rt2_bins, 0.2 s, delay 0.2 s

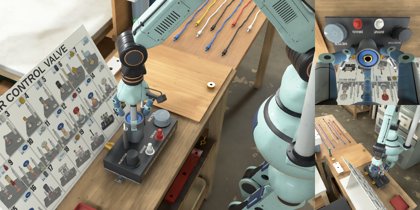R 405 285 133, 1 1 -100, 51 86 1, 66, tips 0 -41 147, 36 21 147, -35 21 147. Base. Camera -49 1047 1067, 31 -63 -71, -89 -45 1

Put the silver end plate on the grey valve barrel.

0 132 109 141 129 127 116 133 128 128 128 128 128 128 128 128 128 128 128 128
